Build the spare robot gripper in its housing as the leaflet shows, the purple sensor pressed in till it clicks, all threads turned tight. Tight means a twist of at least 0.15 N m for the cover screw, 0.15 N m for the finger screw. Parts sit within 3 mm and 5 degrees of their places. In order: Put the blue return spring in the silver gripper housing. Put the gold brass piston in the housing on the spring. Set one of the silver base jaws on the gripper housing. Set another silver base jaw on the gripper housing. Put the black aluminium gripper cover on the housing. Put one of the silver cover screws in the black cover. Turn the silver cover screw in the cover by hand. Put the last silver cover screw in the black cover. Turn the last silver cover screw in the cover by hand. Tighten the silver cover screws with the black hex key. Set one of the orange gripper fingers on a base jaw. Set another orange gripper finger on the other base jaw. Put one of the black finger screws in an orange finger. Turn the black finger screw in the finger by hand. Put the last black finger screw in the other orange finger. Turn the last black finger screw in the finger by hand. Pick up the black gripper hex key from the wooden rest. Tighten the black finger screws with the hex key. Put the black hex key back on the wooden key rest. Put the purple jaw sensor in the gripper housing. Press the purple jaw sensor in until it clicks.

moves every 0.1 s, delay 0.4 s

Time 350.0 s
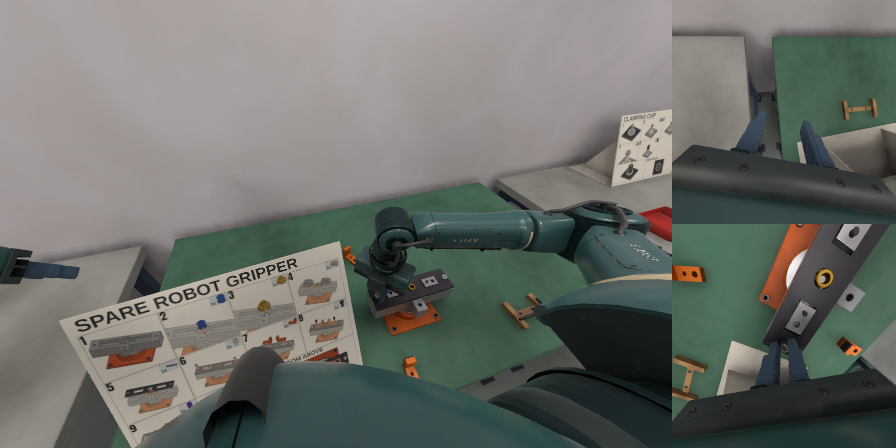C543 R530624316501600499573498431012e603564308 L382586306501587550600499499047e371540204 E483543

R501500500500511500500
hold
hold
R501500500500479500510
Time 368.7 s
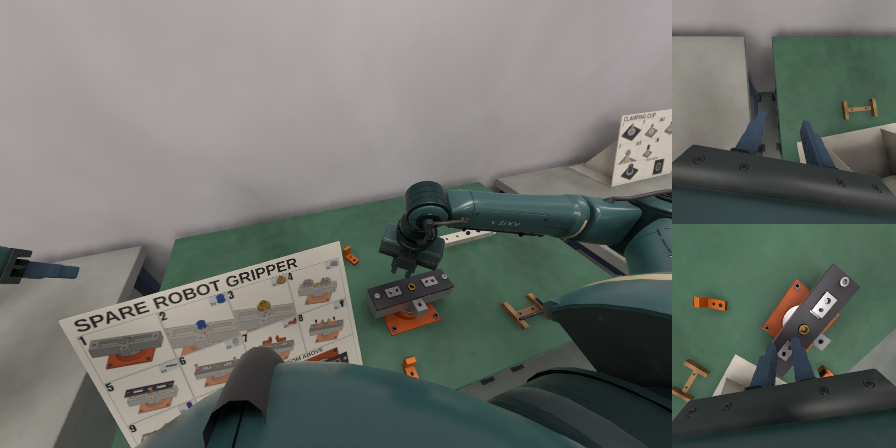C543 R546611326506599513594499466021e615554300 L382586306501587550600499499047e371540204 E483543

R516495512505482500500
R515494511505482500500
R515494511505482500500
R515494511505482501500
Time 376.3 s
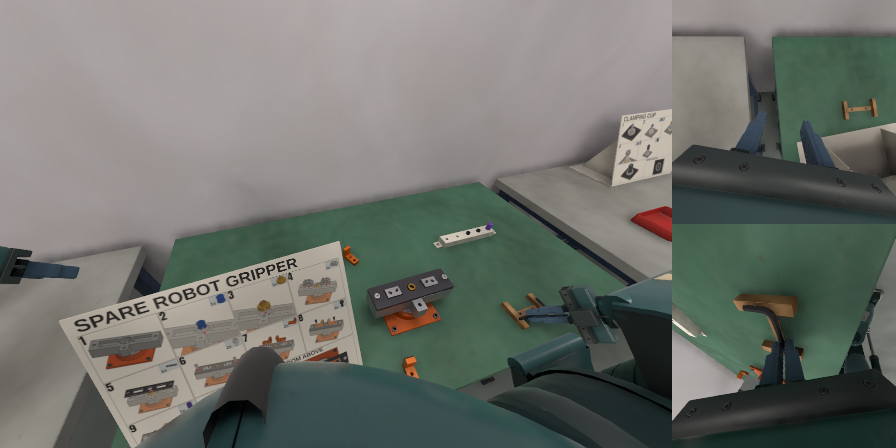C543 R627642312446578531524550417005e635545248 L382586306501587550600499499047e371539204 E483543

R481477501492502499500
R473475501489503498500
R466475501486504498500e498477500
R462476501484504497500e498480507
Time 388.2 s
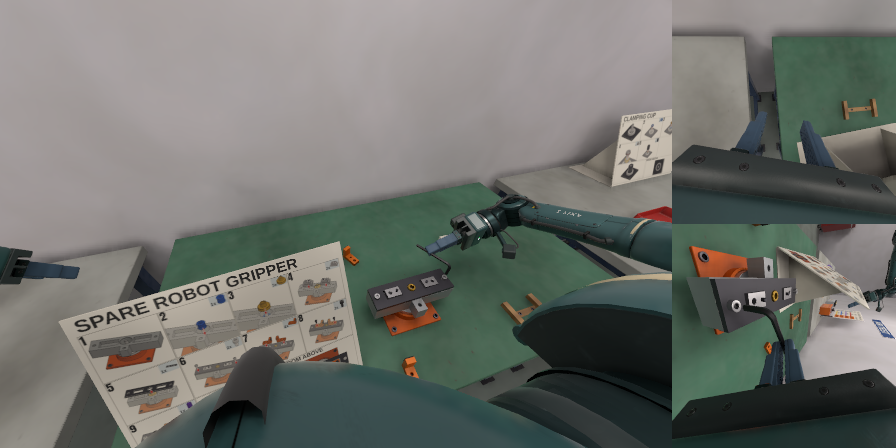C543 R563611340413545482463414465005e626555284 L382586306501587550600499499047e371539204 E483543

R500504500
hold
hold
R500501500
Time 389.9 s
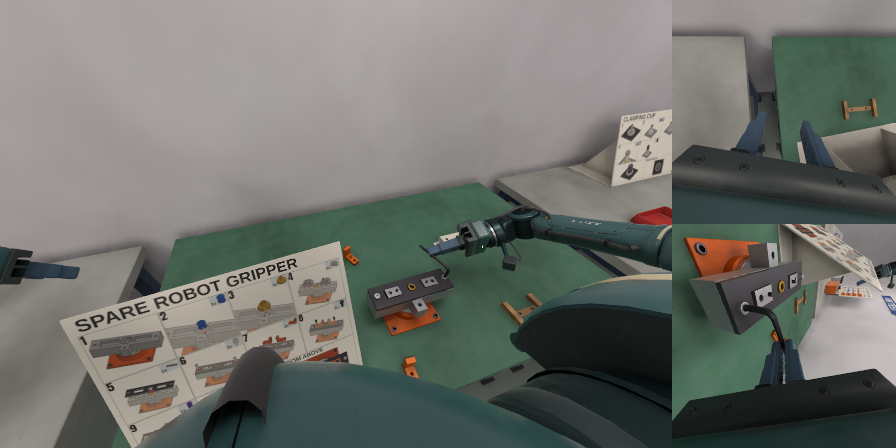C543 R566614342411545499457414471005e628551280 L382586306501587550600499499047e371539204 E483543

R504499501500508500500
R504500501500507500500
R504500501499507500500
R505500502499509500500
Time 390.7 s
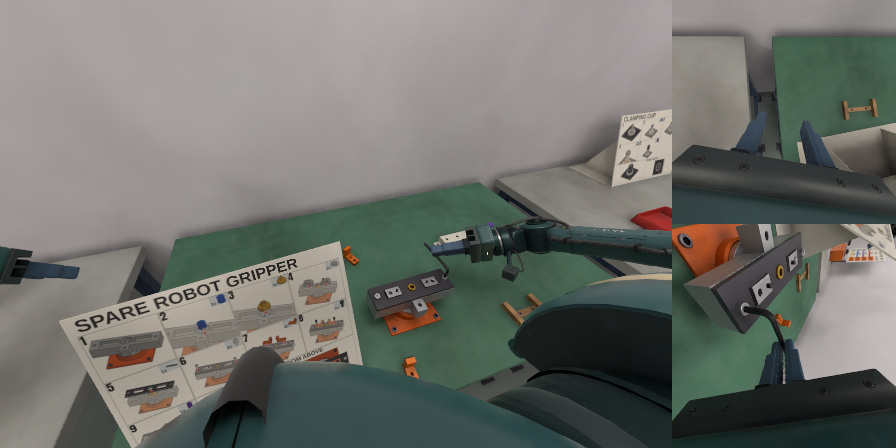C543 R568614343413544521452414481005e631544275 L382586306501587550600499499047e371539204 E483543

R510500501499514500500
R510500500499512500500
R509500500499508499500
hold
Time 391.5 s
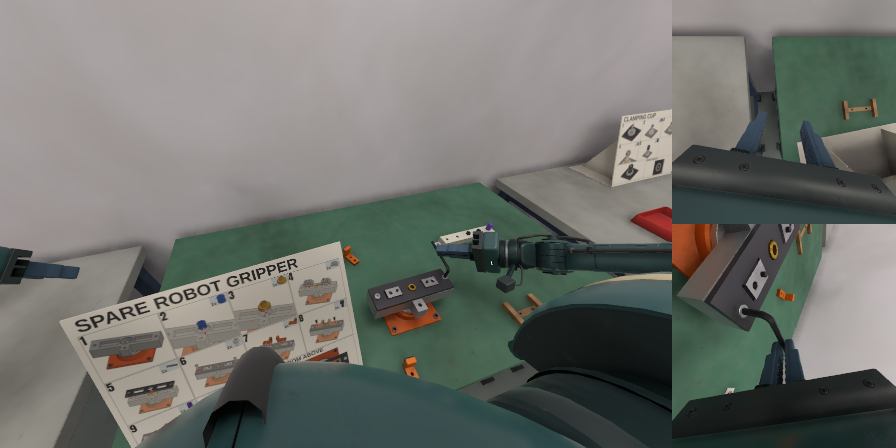C543 R572614344423544546449414495005e632537270 L382586306501587550600499499047e371539204 E483543

R495499498500488500500
R497497498500493500500
R499495499
R500492500
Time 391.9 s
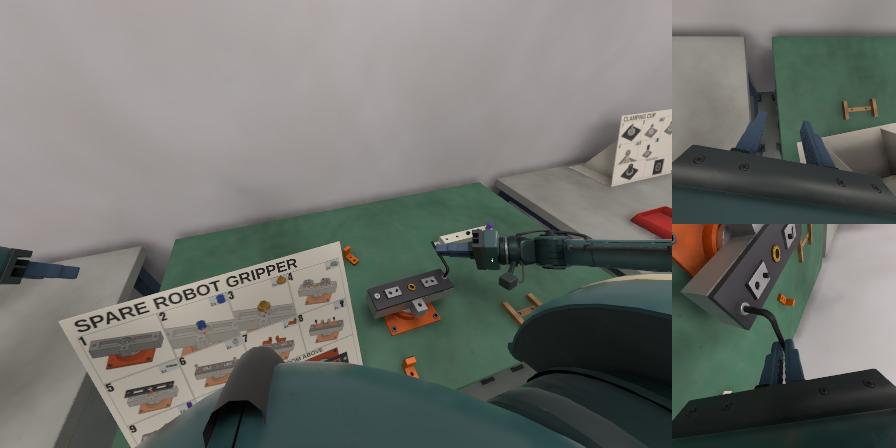C543 R571614344418545536449415490005e632539272 L382586306501587550600499499047e371539204 E483543

R500491500500499500500
R502493499501498499500
R504497497501497498500
R508499495502495495500
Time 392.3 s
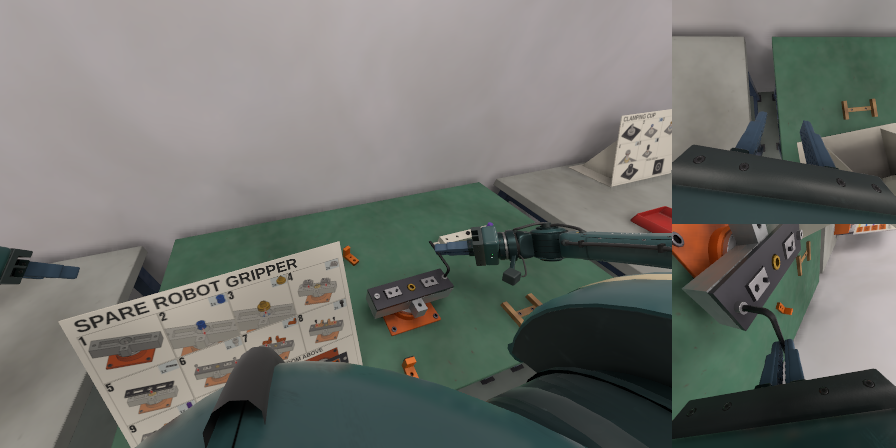C543 R570612344416545531450415487005e631539272 L382586306501587550600499499047e371539204 E483543

R513500493504492493500
R517501490505489491500
R519502487505487489500
R520502487505487488500
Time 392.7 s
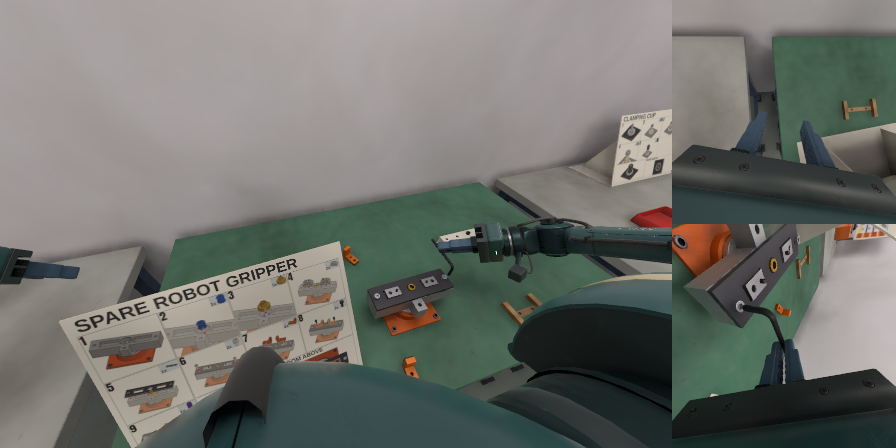C543 R572610342417548527447417483005e632537271 L382586306501587550600499499047e371539204 E483543

R520502488506487488500e501493493
R520502488506487488500
R521502488506487488500
R521502487507487489500
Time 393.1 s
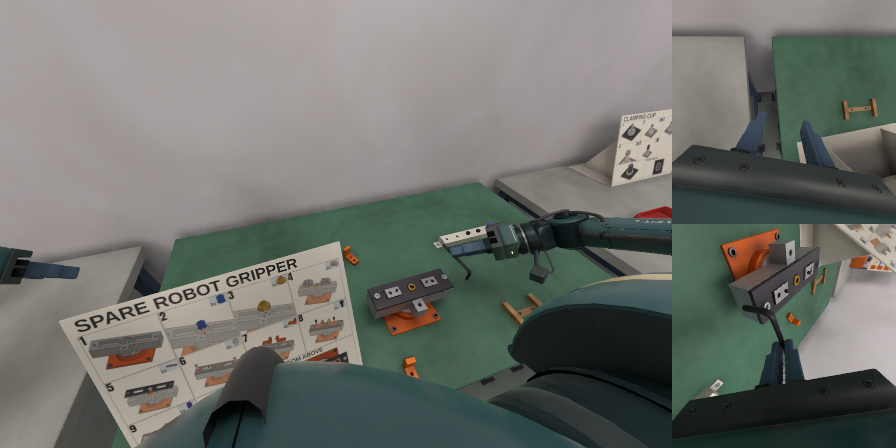C543 R580611337421559517439428467005e632533270 L382586306501587550600499499047e371539204 E483543

R521502488508486490500
R520502488509486491500
R521501489510487491500
R521501489510487491500
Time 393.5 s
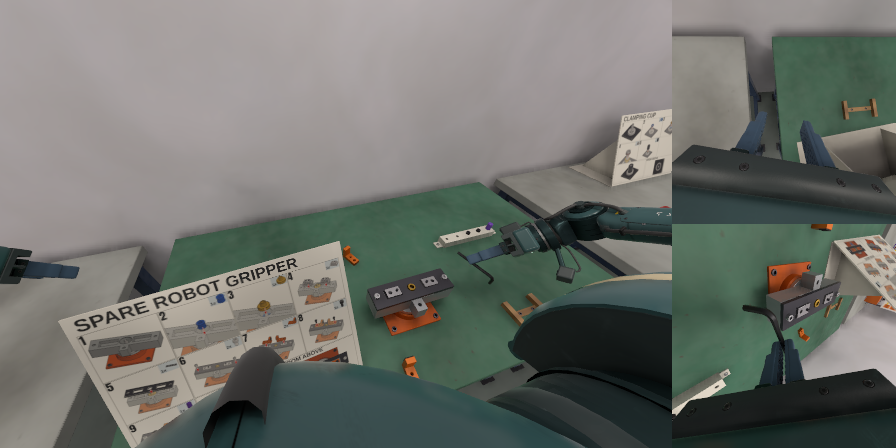C543 R588611332429570509436441451005e632530268 L382586306501587550600499500047e371539204 E483543

R520501489510487491500
R520501489510487492500
R520502490510487492500
R520503491511487493500
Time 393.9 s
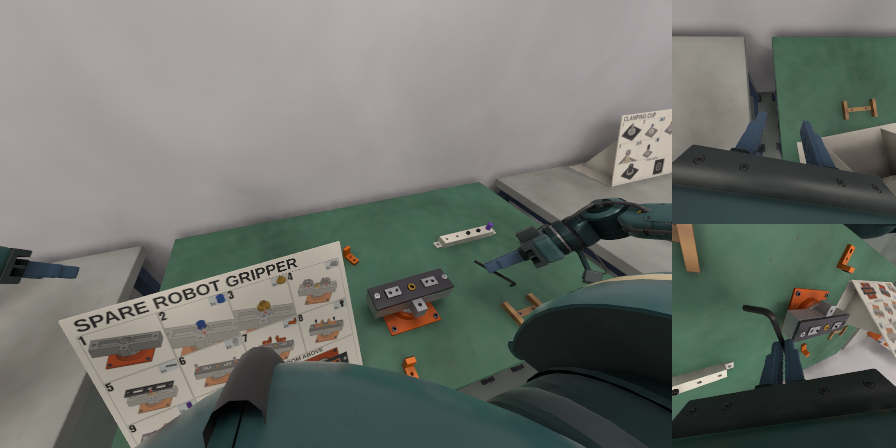C543 R597612327438578506441458431005e632526265 L382586306501587550600499499047e371539204 E483543

R519506491511487494500
R517509491512487495500
R516511492512487495500
R515513493512487495500
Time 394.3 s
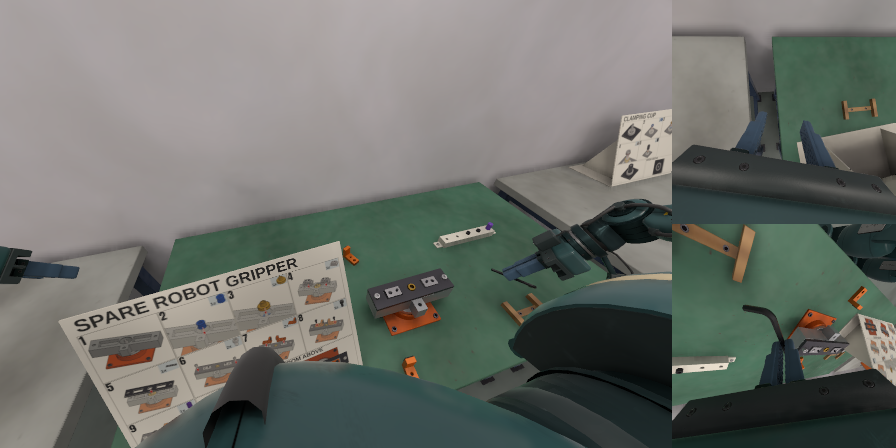C543 R607613322447585508454479414005e631521260 L382586306501587550600499499047e371539204 E483543

R515514493513486496500
R514515493513486497500e504511490
R514515494513487497500e504512491
R513514494513487498500
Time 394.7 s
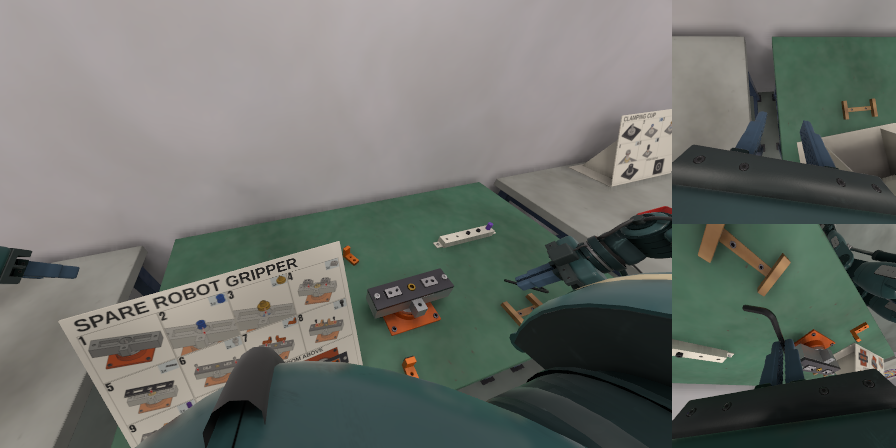C543 R613617319451586512468496405005e632520257 L382586306501587550600499499047e371539204 E483543

R513514493513487498500
R513514493513487499500
R513514493513487500500
R513514494513486500500
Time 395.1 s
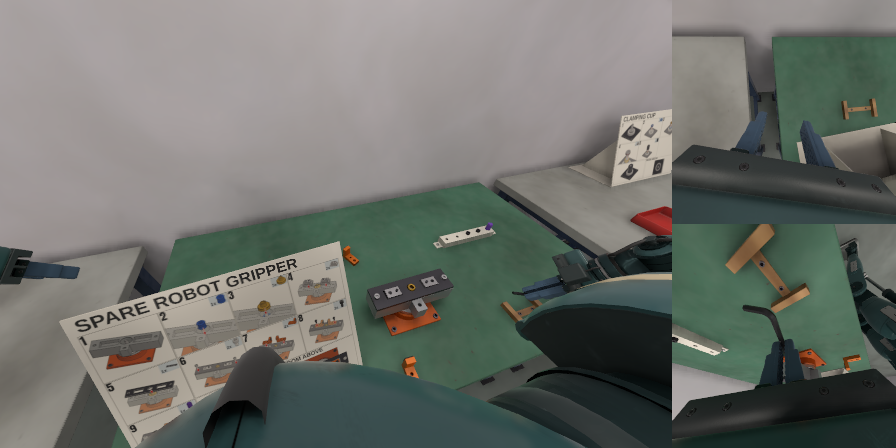C543 R620624316451585520491518402005e633526253 L382586306501587550600499499047e371539204 E483543

R511515494513486501500
R508514496511488501500
R505512497509490501500
R503509498507493500500
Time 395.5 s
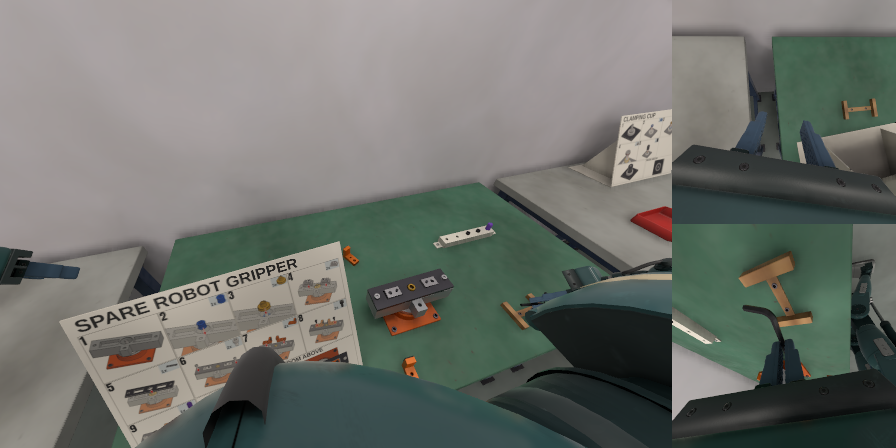C543 R625630313448581526507535407005e634530252 L382586306501587550600499499047e371539204 E483543

R501506500505495500500
R500503500
hold
hold
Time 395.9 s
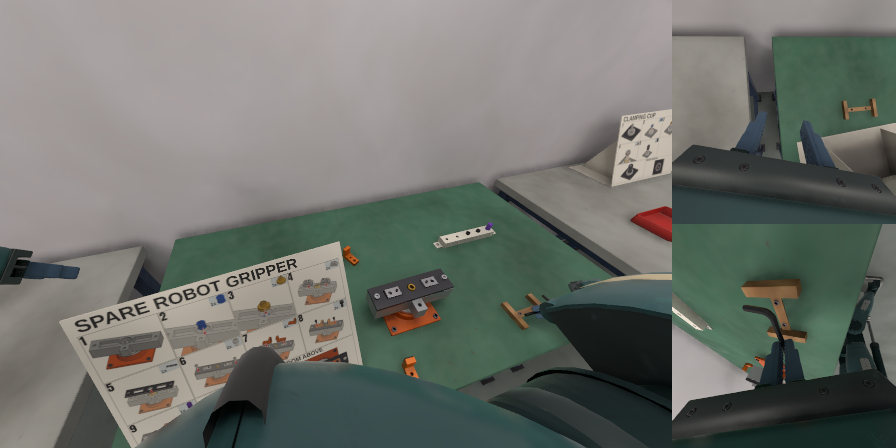C543 R628636311442576529521549416005e635536254 L382586306501587550600499499047e371539204 E483543

R499500500
R499501501501500500500
R499502501
R499503501
R500506500e501507501
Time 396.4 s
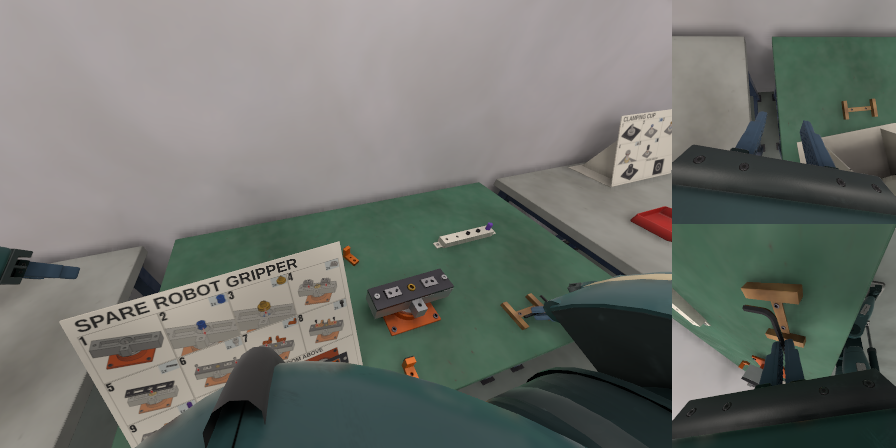C543 R628637311441575530524552418005e635538255 L382586306501587550600499500047e371539204 E483543

R501507500e500506503
R500508500
R500508500500500500500
R500506500
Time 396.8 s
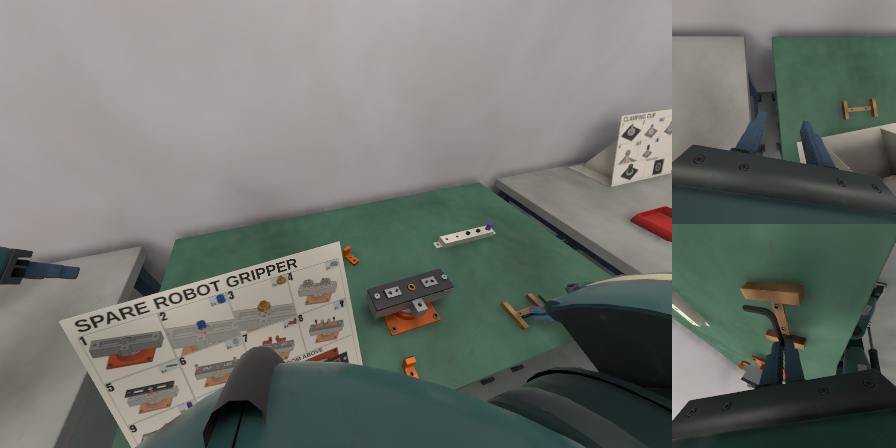C543 R627638312441575531524552418005e635538255 L382586306501587550600499499047e371539204 E483543

R500504500e498500508
hold
hold
hold
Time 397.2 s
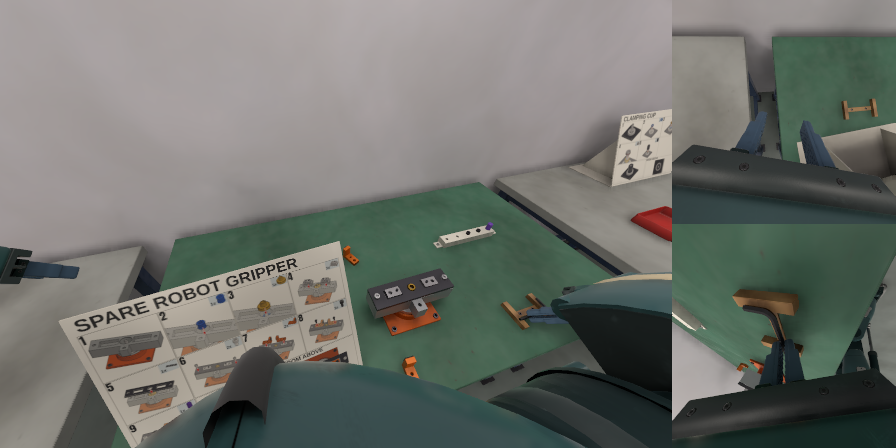C543 R627641312441575531524553418005e635541258 L382586306501587550600499499047e371539204 E483543

R499501499500500500510
hold
R500500500
hold
hold
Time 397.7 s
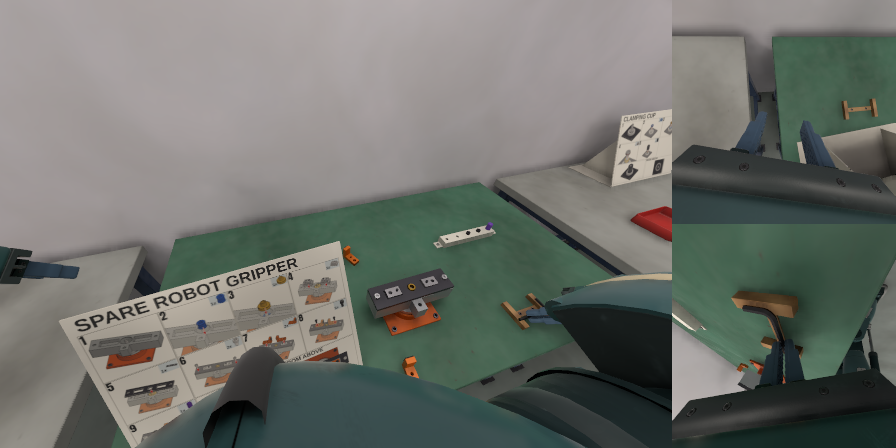C543 R627642312441575531524553419005e635540259 L382586306501587550600499499047e371539204 E483543

hold
hold
hold
R502497499
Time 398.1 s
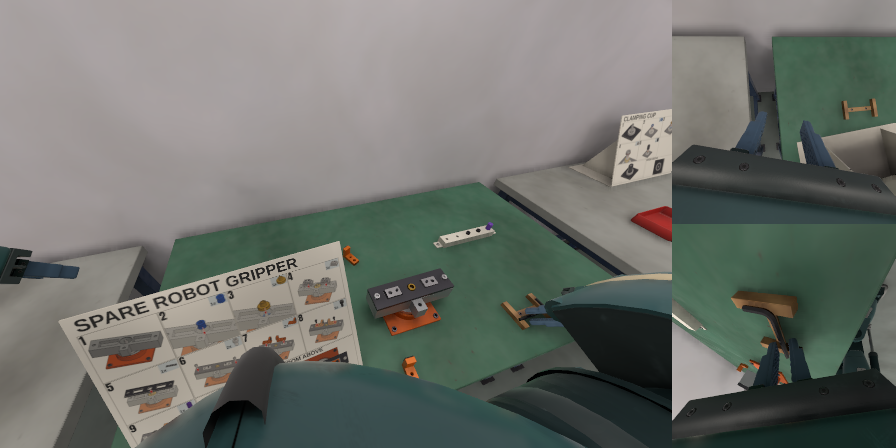C543 R627642312441575531524553419015e634540259 L382586306501587550600499499047e371539204 E483543

R505493497
R508488495
R509485495500498499500
R506483496500495498500
R500483497500493496500
R491486500500489495500
R483489504501486493500
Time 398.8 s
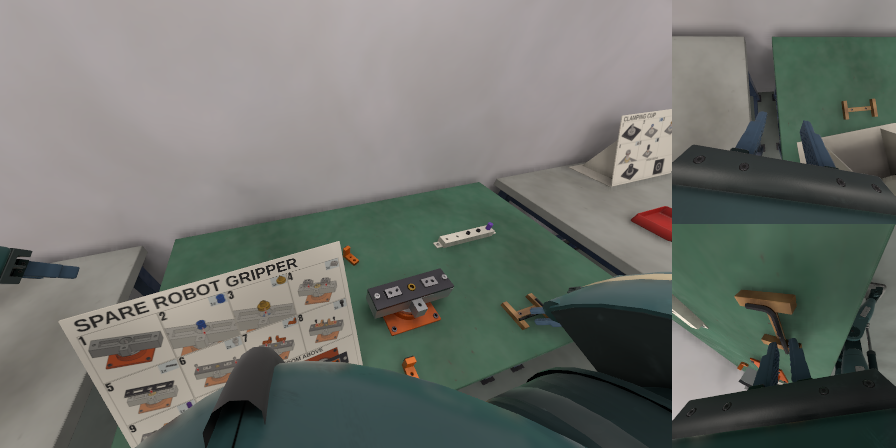C543 R630638310441575531524553419015e635538256 L382586306501587550600499499047e371539204 E483543

R479491506501485492500
R478491506501484492500
R477491507501484492500
R477491507502484492500
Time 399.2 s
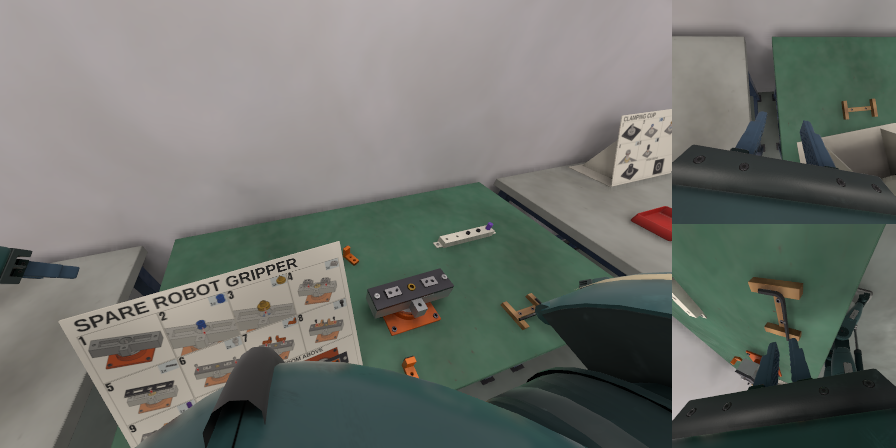C543 R628631310443579523539551423015e634533253 L382586306501587550600499500047e371539204 E483543

R477491507502484493500
R478491507503484493500
R478491507504484493500
R478491508505484493500
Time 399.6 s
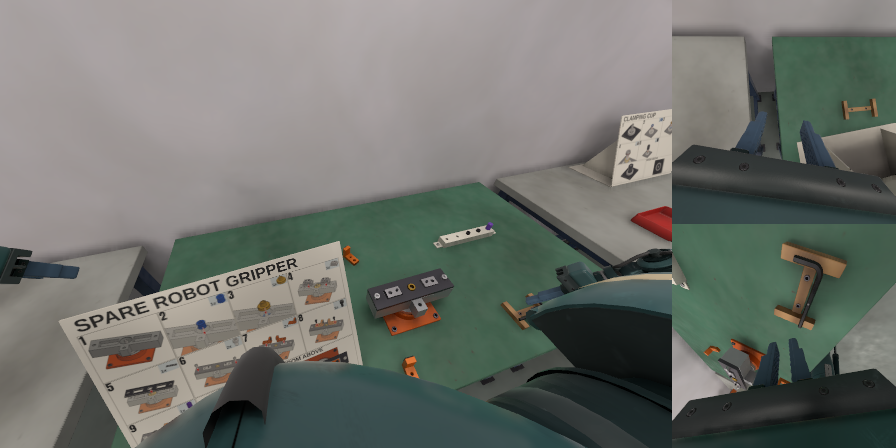C543 R619627312449585511562545436015e634529254 L382586306501587550600499500047e371539204 E483543

R477491508505484493500
R477491508505484493500
R477491508505484494500
R477490508505484495500
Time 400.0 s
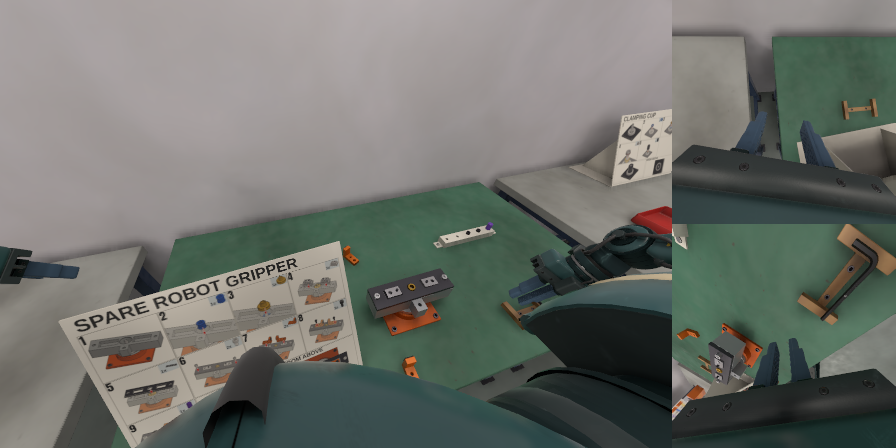C543 R609623315457590504580540455015e633528255 L382586306501587550600499500047e371539204 E483543

R478490508506484495500
R478490509507484495500
R477491509508484496500
R477491509508484496500
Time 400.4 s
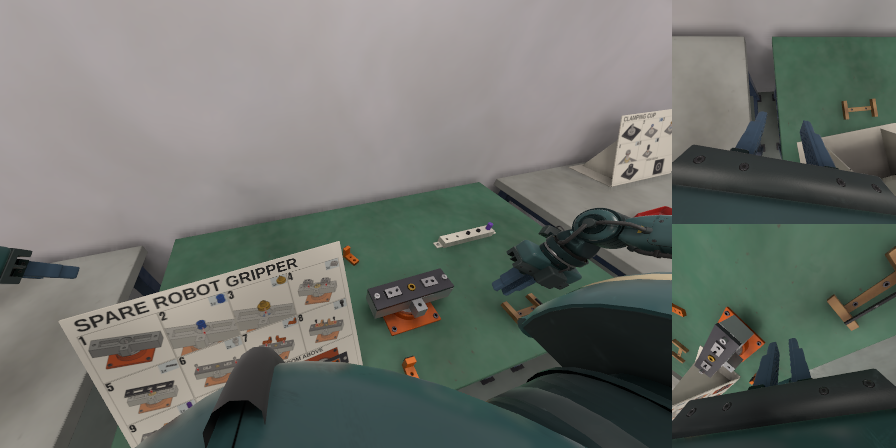C543 R599620319466594502592533479015e633528258 L382586306501587550600499500047e371539204 E483543

R476490509507484497500
R476490509507484497500
R476490509508484498500
R476490509509484499500
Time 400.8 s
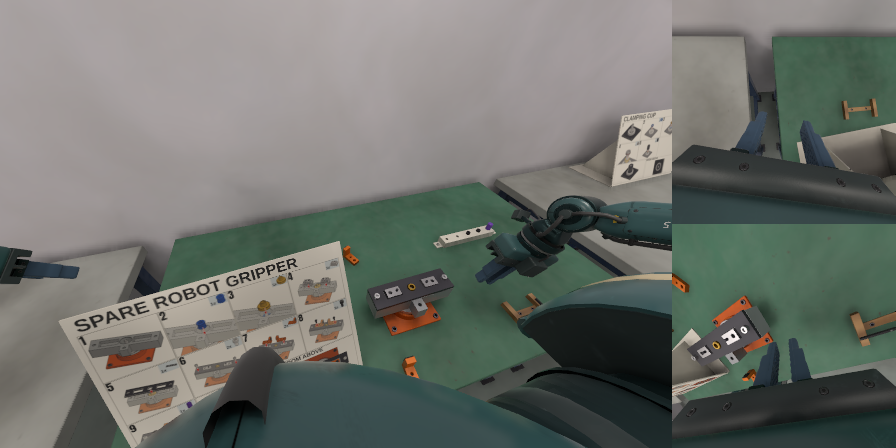C543 R590615323473596504596527505015e633530261 L382586306501587550600499500047e371539204 E483543

R476490509509484499500
R476490509508484499500
R476489510508484500500
R476489510509484501500
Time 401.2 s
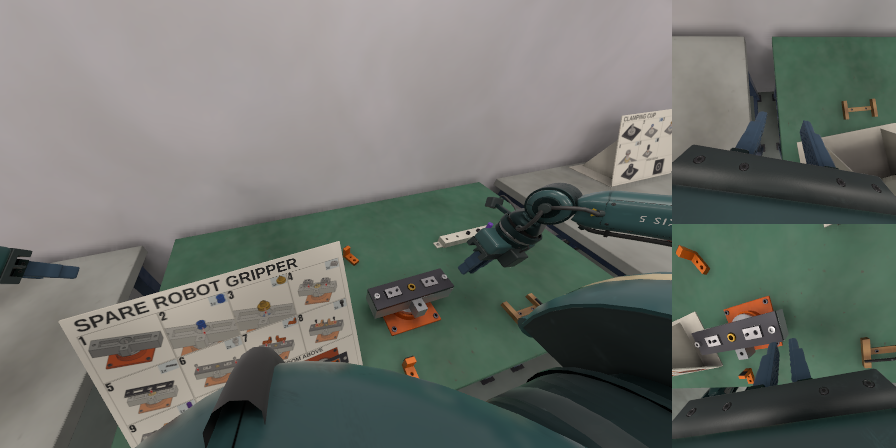C543 R581612326476597508594521528015e633532264 L382586306501587550600499500047e371539204 E483543

R475489509509484501500
R475490509508484501500
R475490509508484502500
R475490508508485503500
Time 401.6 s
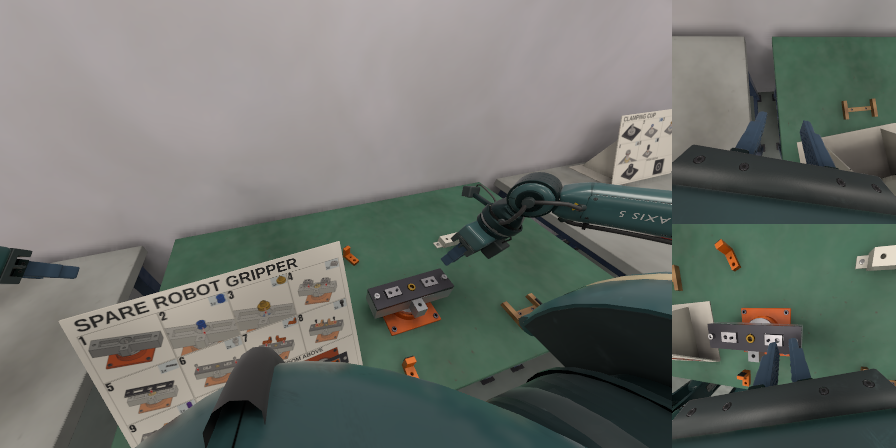C543 R570607330474596514584515552015e632536269 L382586306501587550600499500047e371539204 E483543

R475489508508484504500
R475489508507484504500
R478491508507486504500
R481492507506488503500
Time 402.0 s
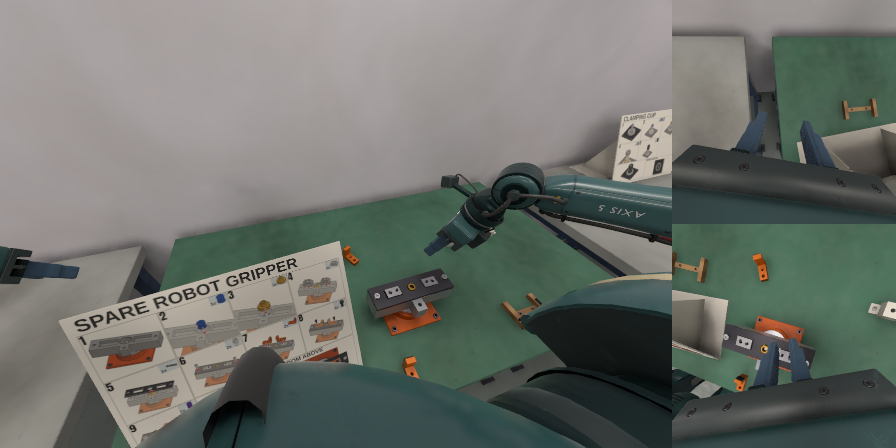C543 R558602335467593519566508575015e631542275 L382586306501587550600499500047e371539204 E483543

R486494504504492502500
R491496502503495501500
hold
R499500501500499501500
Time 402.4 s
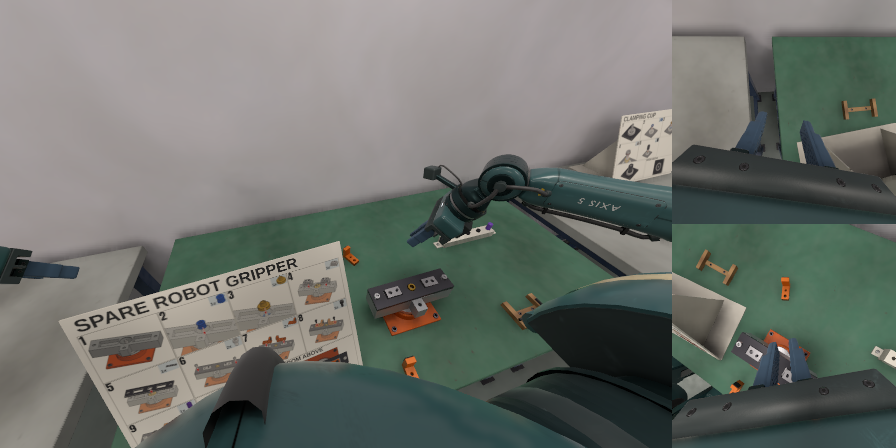C543 R549599338459589520550503587015e629545279 L382586306501587550600499500047e371539204 E483543

hold
R500500500500500500500
hold
hold
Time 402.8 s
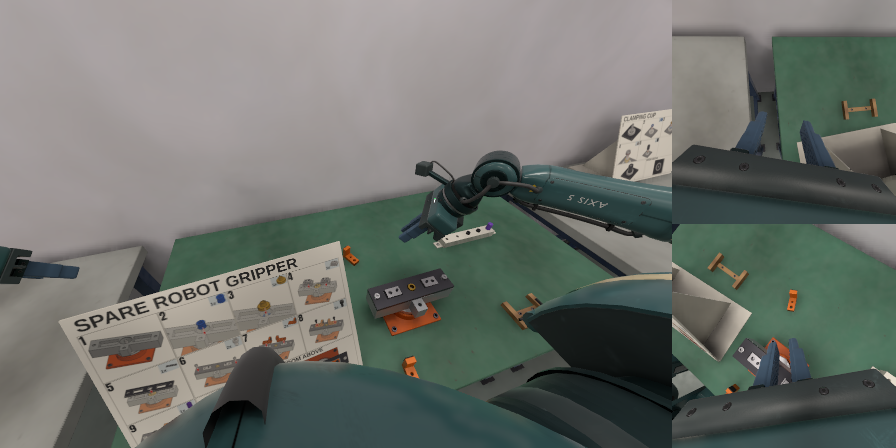C543 R545597339455587521541500591015e628546282 L382586306501587550600499499047e371539204 E483543

hold
hold
B500499500
B500496500
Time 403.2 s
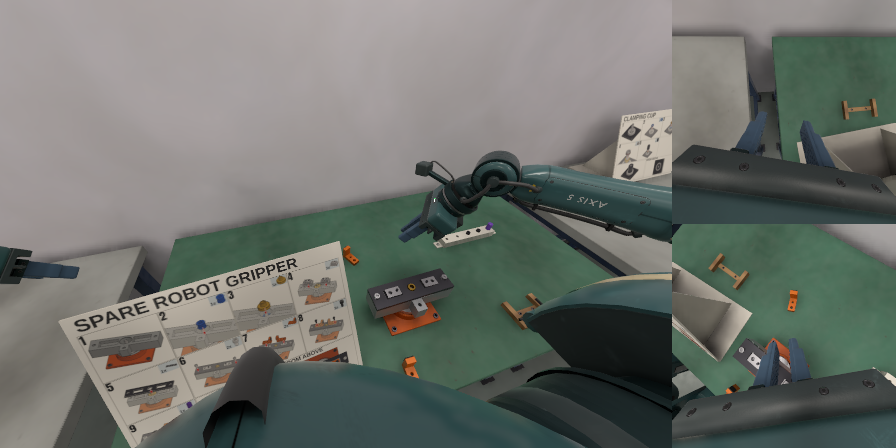C543 R545597339455587520541500591015e628546282 L382586306501587550600499499047e371539204 E483543

B500492500
B500487499
B500483499
B500479499
B500476499
B500472499
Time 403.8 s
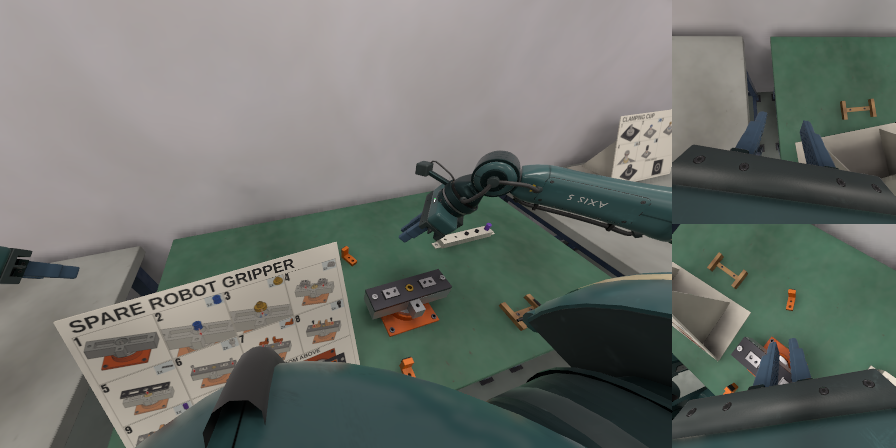C543 R545597339455587520541500591015e627546282 L382586306501587550600499499047e371539204 E483543

B500469499
B500467498
B500465498
B500464498
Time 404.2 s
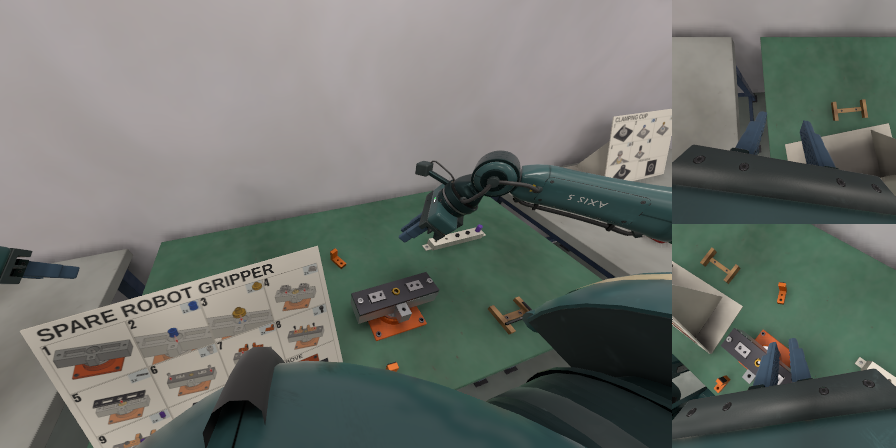C543 R545597339455587520541500591015e628546282 L382586306501587550600499499047e371539204 E483543

B500463499
B500462499
B500462498
B500462498
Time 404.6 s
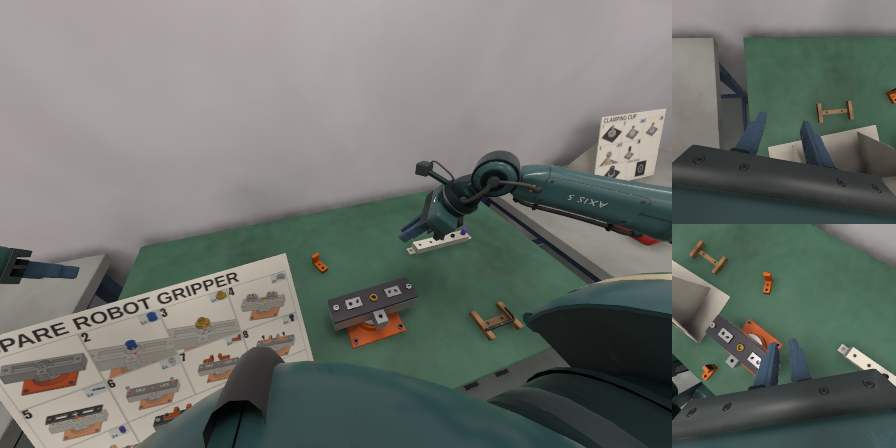C543 R545597339455587520541500591015e628546282 L382586306501587550600499500047e371539204 E483543

B500463498
B500465499
B500467498
B500469498
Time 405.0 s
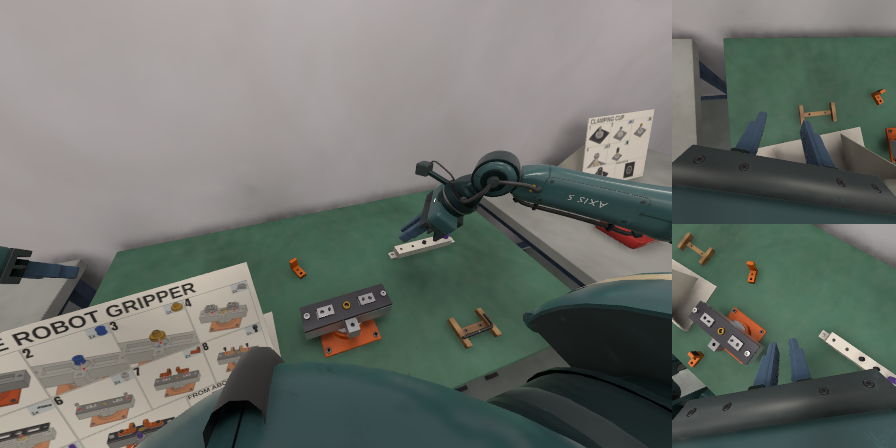C543 R545597339455587520541500591015e628546282 L382586306501587550600499500047e371539204 E483543

B500472499
B500475499
B500479499
B500483499
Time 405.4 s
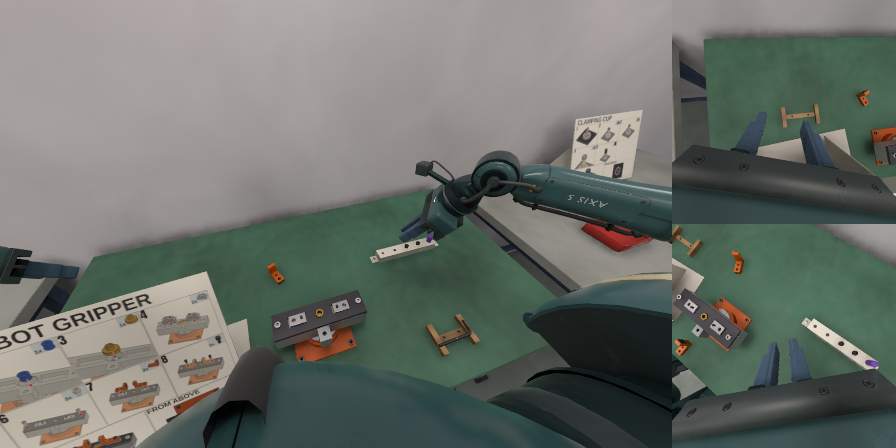C543 R545597339455587520541500591015e628546282 L382586306501587550600499500047e371539204 E483543

B500487500
B500490500
hold
hold
